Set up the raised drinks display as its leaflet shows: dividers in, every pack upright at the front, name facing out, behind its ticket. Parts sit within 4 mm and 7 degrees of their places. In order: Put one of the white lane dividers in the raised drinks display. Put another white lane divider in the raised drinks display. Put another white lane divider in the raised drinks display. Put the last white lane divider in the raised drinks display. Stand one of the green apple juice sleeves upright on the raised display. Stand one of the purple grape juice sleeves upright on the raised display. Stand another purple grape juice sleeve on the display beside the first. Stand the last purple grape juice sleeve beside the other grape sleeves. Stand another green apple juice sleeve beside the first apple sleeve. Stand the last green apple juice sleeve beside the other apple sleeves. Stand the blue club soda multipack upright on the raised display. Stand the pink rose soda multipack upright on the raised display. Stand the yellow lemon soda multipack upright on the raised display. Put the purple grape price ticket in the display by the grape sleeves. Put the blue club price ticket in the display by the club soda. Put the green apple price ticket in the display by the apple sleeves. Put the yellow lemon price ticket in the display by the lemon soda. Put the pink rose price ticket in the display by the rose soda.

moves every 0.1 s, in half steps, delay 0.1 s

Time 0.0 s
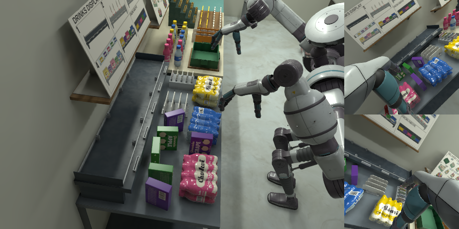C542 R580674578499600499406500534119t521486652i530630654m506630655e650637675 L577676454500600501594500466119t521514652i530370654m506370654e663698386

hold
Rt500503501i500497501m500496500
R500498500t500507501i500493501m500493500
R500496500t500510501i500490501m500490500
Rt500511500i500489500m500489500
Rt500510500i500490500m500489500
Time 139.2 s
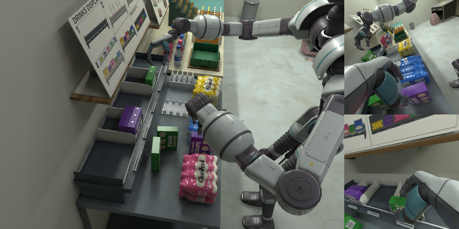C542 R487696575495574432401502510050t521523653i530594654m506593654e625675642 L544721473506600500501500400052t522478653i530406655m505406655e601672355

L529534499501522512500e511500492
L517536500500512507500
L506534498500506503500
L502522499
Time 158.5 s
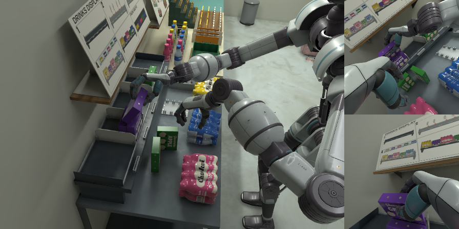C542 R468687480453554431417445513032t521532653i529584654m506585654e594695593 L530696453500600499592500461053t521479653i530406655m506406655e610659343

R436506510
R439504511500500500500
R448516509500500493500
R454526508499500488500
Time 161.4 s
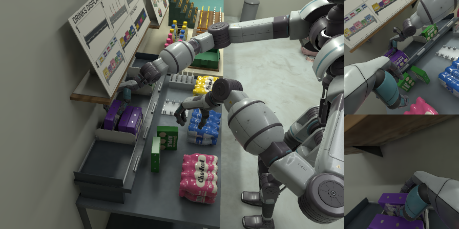C542 R440710484480564426402487514032t521533653i529584654m506585654e568656583 L530696453500600499592500461053t521479653i530406655m506406655e610659343

R486520505499502484500
R491524504498502487500
R492524503499500488500
R494516502500500493500
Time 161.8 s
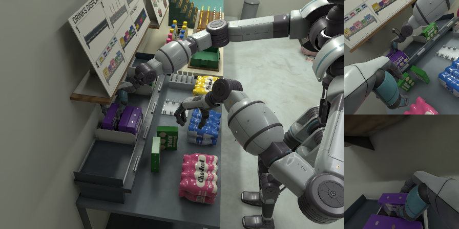C542 R437716485487565425401497515032t520533653i529584654m506585654e566655578 L530696453500600499592500461053t521479653i530406655m506406655e610659343

R497508500e496500488
Re497496495
R500502500500500500500
hold
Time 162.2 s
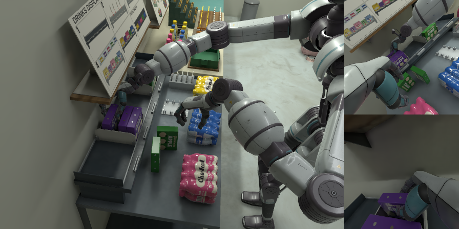C542 R437716484488565425401499515032t521533653i529584654m506585654e566655576 L530696453500600499592500461053t521479653i530406655m506406655e610659343

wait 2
R500504500t502518495i500487497m500494498
Rt499500500i500499500m500499500
Rt500499500i500501500m500501500
hold
Rt500500499i500500499m500501500
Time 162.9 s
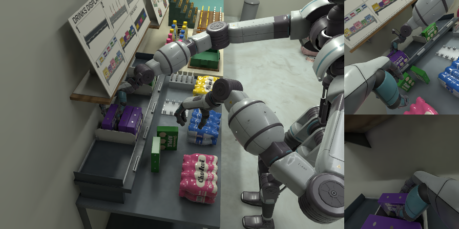C542 R437717485488565425401499515035t521531653i530587655m506587654e566655576 L530696453500600499592500461053t521479653i530406655m506406655e610659343

Rt500499500i500501500m500501500
Rt499496500i500504500m500504500
Rt499495500m500504500
Rm500502500
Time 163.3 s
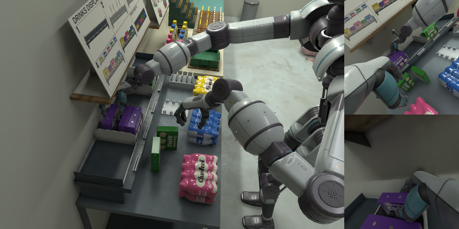C542 R437717485488565425401499515039t521530653i530589655m506589654e566655576 L530696453500600499592500461053t521479653i530406655m506406655e610659343

Rt500496500i500499500
hold
hold
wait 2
R500488497
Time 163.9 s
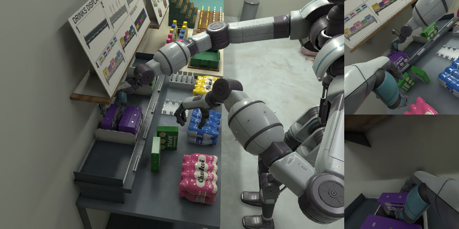C542 R437717484488565425401499515043t521526653i530589655m506590654e566655576 L530696453500600499592500461053t521479653i530406655m506406655e610659343

R500470497497500500500
R501456494494500499500
R501458494493500500500t500501500
R501470494494500502500
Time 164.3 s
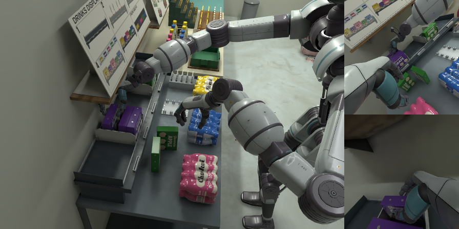C542 R437710484488563423401499515044t521525653i530589655m506590654e566652578 L530695453500600499592500461053t521479653i530406655m506406655e610659343

R499486496t500501500m500499500
R499496498
Ri500501500e498494501
hold
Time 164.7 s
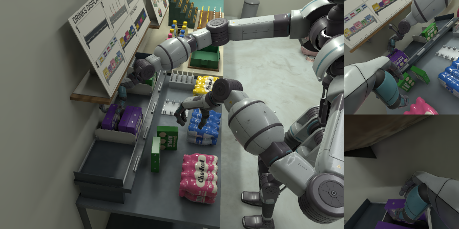C542 R437707483487562422401499515043t521526653i530589655m506590654e565651579 L530696453500600499592500461053t521479653i530406655m506406655e610659343

hold
hold
hold
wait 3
Rt516514501
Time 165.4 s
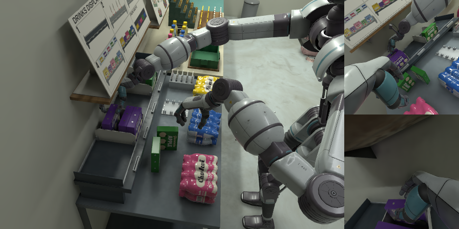C542 R437707483487562422401499515043t521526653i530590655m506589654e565651579 L530696453500600499592500461053t521479653i530406655m506406655e610659343

Rt516522497
R498502501t516534488
Rt511534485
R500500500t508532481
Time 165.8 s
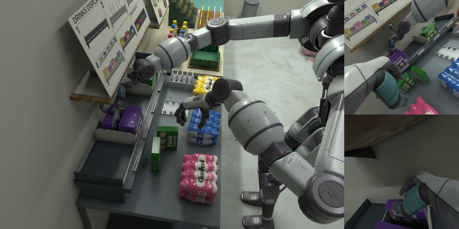C542 R437708483487562422401499515016t538553647i530590655m506589654e565651579 L530696453500600499592500461053t521479653i530406655m506406655e610659343

Rt506529477
Rt503525478
Rt501520482
Rt501515487
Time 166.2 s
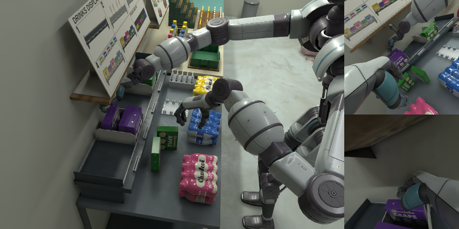C542 R437707483487562422401499515000t545588622i530590655m506589654e565651579 L530696453500600499592500461053t521479653i530406655m506406655e610659343

Rt500511492
Rt502507492
Rt509505489
R500504500t511503491
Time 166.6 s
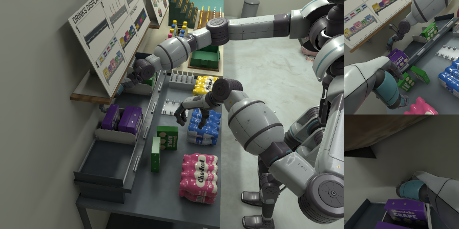C542 R437707483487562422401499515000t550599614i529591655m506589654e565651579 L530696453500600499592500461053t521479653i530406655m506406655e610659343

R500518500499500498500t512502493
R500534497t510503492
R500542497t509503491
R499544498498500501500t507503490
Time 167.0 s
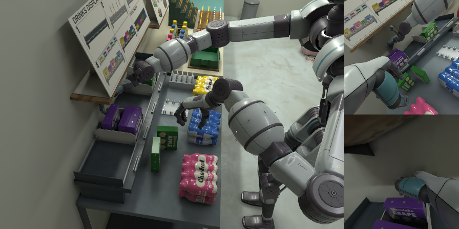C542 R437712483488561422401500515000t565603602i530590655m506589654e566656577 L530696453500600499592500461053t521479653i530406655m506406655e610659343

R500546500t504502493
R503546500t501501495
R506536498t499501497
R513526498t498501497e502504503
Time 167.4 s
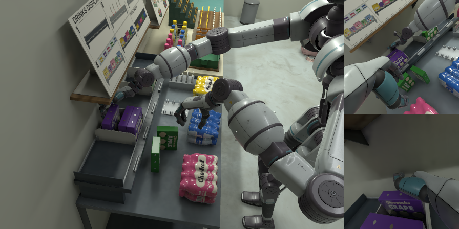C542 R437722483488561422401500515000t569606593i530590655m506590654e568663573 L530696453500600499592500461053t521479653i530406655m506406655e610659343

R522514497t499501499e499486520
R527506496t500501500m500499500
R531504495
R529502497e503490529
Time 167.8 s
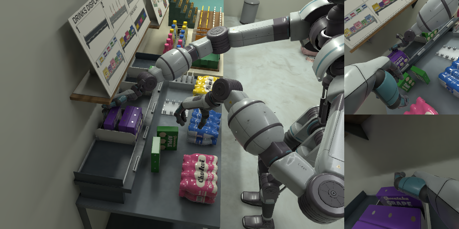C542 R441724482487561421401499515000t568607592i530591655m506591655e568660578 L530696453500600499592500461053t521479653i530406655m506406655e610659343

R525498497t501500500e508504526
R519498496e511512519
hold
R504498499
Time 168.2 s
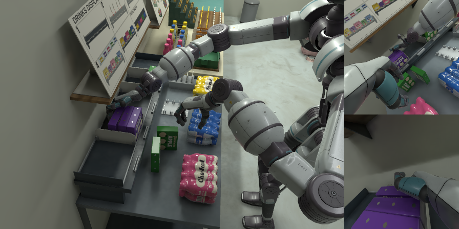C542 R446724482487561422401499515000t569607592i530591655m506591655e569661582 L530696453500600499592500461053t521479653i530406655m506406655e610659343

R499488498
R494474499
R496454501
R498442501
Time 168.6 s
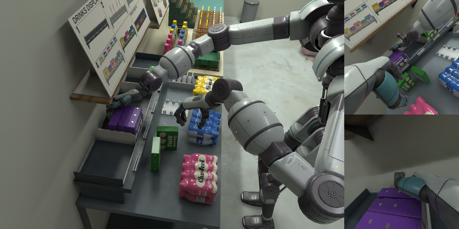C542 R445720481488561422401500515000t569607592i530590655m506590655e569659583 L530696453500600499592500461053t521479653i530406655m506406655e610659343

R498436501
R498436501e495464518
R498448501
R500458500
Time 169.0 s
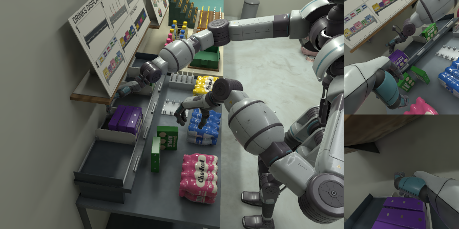C542 R445707482487561421401499515000t569607592i530590655m506590655e568653587 L530696453500600499592500461053t521479653i530406655m506406655e610659343

R501482502t499500500
hold
hold
hold
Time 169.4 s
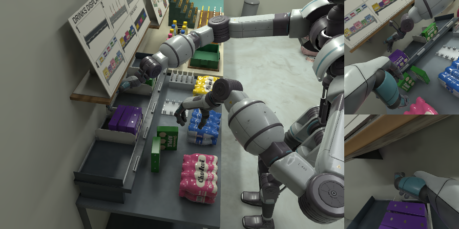C542 R445703482488561422401500515000t569607592i530590655m506590655e568652588 L530696453500600499592500461053t521479653i530406655m506406655e610659343

R499514496
R499530491
R499542488
R499542491501500502500
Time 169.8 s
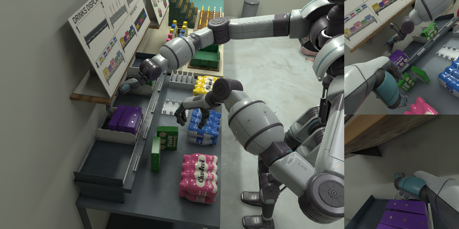C542 R445709480488561421401500515000t569607592i530590655m506590655e568655585 L530696453500600499592500461053t521479653i530406655m506406655e610659343

R500542493e500518486
R500544497t499500499e500514486
R501544502
R500540500
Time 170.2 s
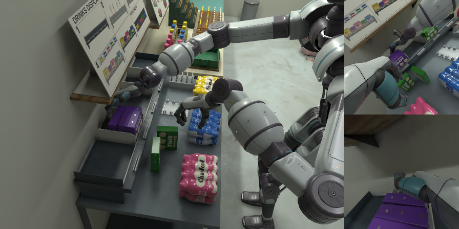C542 R445718480487561422401499515000t568607591i530590655m506590655e568658582 L530695453499600499592500461053t521479653i530406655m506406655e610659343

R502540499
R503532498
R507516500t499500500
R510506500
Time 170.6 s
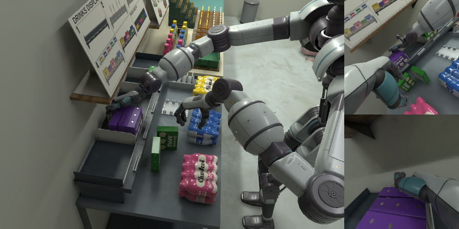C542 R446724479487561422401499515000t567607591i530591655m506590655e569662581 L530696453500600499592500461053t521479653i530406655m506406655e610659343

R509502499t499500499
R504498499
R497488500t499499499
R493474500
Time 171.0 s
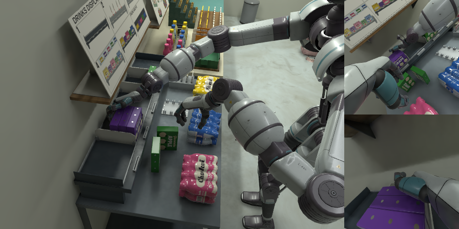C542 R446724479487561422401499515000t566607590i530591655m506591655e570662581 L530696453500600499592500461053t521479653i530406655m506406655e610659343

R494454499e492472510
R498442501t501500501e494468516
R498436501t502501501e497468519
R498434501t502501501e495470518
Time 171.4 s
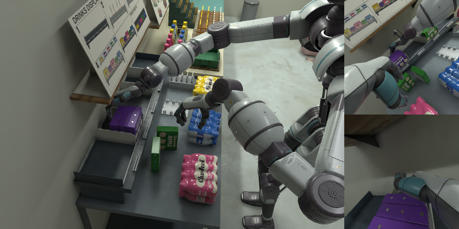C542 R445712479487561422401499515000t567606590i530590655m506590655e568656584 L530695453500600499592500461053t521479653i530406655m506406655e610659343

R501450502t502501501e496474515
R500460500
R499478498
hold
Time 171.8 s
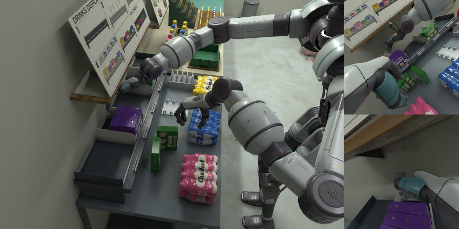C542 R445703480487561422401499515000t569607591i530590655m506590655e568652587 L530696453500600499592500461053t521479653i530406655m506406655e610659343

R500500500
hold
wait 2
R518490497 L498504504497506500500
R538480495 L495508511494514502500
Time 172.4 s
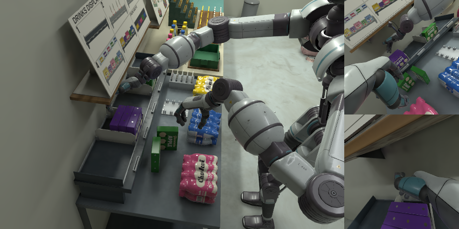C542 R446703479487561422401499515000t569607591i530590655m506590655e568652588 L530696453500600499592500460053t521479653i530406655m506406655e610660343

R559472500502500499500 L494512516489520505500
R573470510506498498500 L493516522486526508500
R577474537515494497500e527474574 L491522526485530510500
R577486561524492496500e527448581 L486524529484532511500
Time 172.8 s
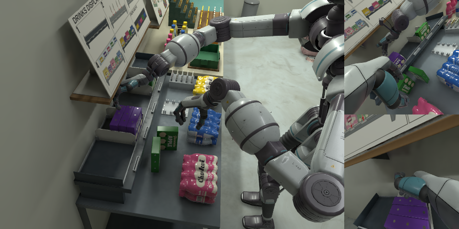C542 R459697481488564424401499515000t569607591i530590655m506590655e574653601 L528699456494599491584500446053t521479653i530406655m506406655e606663347

R575494577527492496500e531444583 L486530532485534513500
R575498579524490496500e537448581 L485532537486534512500
R576498581521490495500e540452579 L485534537488534514500
R574496582521492495500e545454576 L482534537487534516500
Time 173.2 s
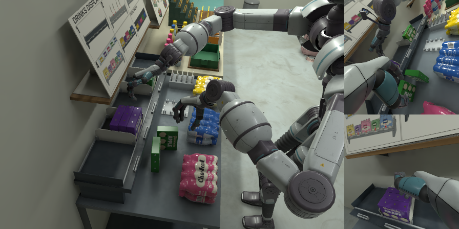C542 R475696497492576436400498510000t569607591i530590655m506590655e582643618 L525705463482597483568500427053t521479653i530406655m506406655e602667352

R577500583521492495500e548458572 L484538536487534516500
R576496581521492495500e551458569 L483536539490534517500
R574498582519492496500e556462566 L484536536491534518500
R573498581519492496500e559464564 L485534535493534517500
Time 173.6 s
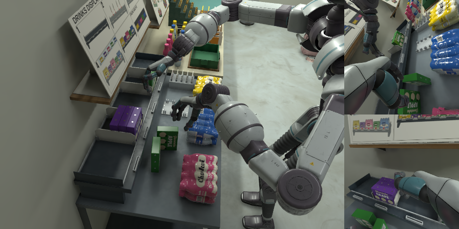C542 R492696515496585447400498505000t569607591i530590655m506590655e593636633 L520712471466592482547500412053t521479653i530406655m506406655e599672356

R576500581519492496500e561466560 L486534532493534517500
R576500581519492496500t499500500e564468557 L487534531494534519500
R574498582518494497500e568468555 L487528526497534519500
R574498582518494497500e571470553 L489526522498534518500
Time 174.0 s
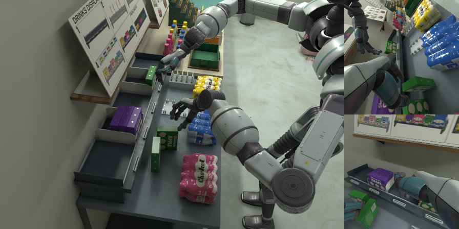C542 R508696532498591459400498501000t568607591i530590655m506590655e608630646 L516719478449585488524500403053t521479653i530406655m506406655e598674358

R576500581519494496500e573474549 L493524517497530517500
R576498581519492496500e576476547 L492522513499524516500
R575498579520492498500t499500499e579478543 L496530508501516509500
R576502581520494498500e582482540 L498538501
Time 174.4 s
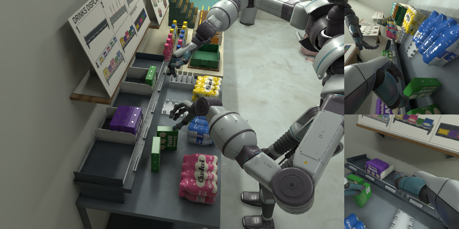C542 R524696550500596472400499496000t568607591i530590655m506590655e624625656 L514724482438578498503500400053t521479653i530406655m506406655e598674357

R575498579522494500500e583482535 L500524500500502500500
R574500578523492498500t499499499e579484530
R565500569523492498500
R556500559522492497500
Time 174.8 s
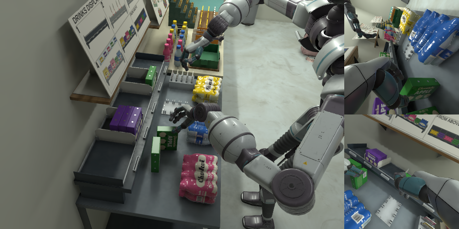C542 R539695567500599487400499492000t567607590i530590655m506590655e642622663 L514728482438578499502500400053t521479653i530406655m506406655e599674357

R544500545519494499500t499500499
R530500533514496500500
R515502519t501500501
R505502507503498498500t502500502
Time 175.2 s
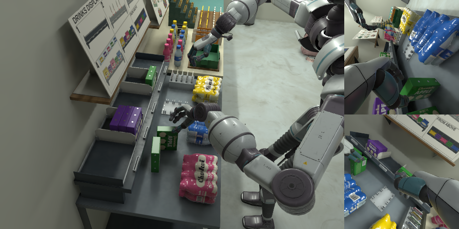C542 R548696576499600499401499488000t565606589i530590655m506590655e650622666 L514728482438578499502500400053t521479653i530406655m506406655e599674357

hold
Rt502501501
L500502500
L501516502501500502500
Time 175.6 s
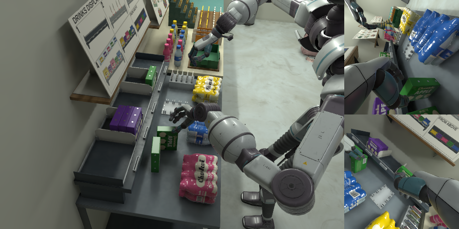C542 R548696577500600500401500488000t568607591i530590655m506590655e650622666 L514728482438578499502500400053t521479653i530406655m506406655e599675357

L502534503501502502500
Rt500500501 L504554502
L503562500
L502566499
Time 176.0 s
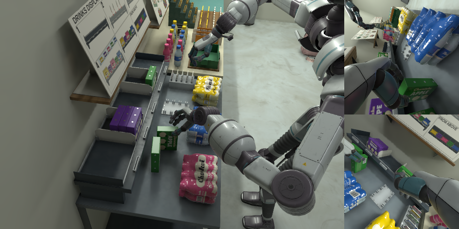C542 R548696577500600500401500488000t569607592i530590655m506590655e650622666 L515737483438578500501501400053t521479653i530406655m506406655e601679359

L500560500501500502500
L500550500
L502536499
L502520499
